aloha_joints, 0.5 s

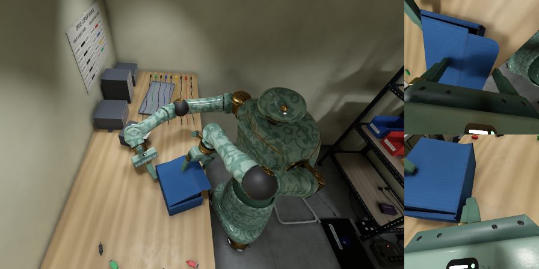R joints 93 27 -76 58 -78 94 -108, 618 -77 896, -21 79 -58, 97 25 -1, 0. L joints 136 6 -105 111 -109 87 -13, 447 -31 945, 33 0 -95, -95 0 -33, 102. Torso joints 198. Base. Camera 696 425 1714, -34 -60 -73, -91 40 10
[2.371, 0.103, -1.825, 1.946, -1.907, 1.524, -0.219, 0.93, 1.618, 0.476, -1.332, 1.020, -1.359, 1.641, -1.887, 0.00, 0.198, 0.000, 0.000, 0.000]

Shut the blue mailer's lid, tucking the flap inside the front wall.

[2.431, 0.059, -1.817, 1.940, -1.956, 1.540, -0.175, 1.00, 1.617, 0.476, -1.332, 1.019, -1.360, 1.640, -1.887, 0.00, 0.198, 0.000, 0.000, 0.000]
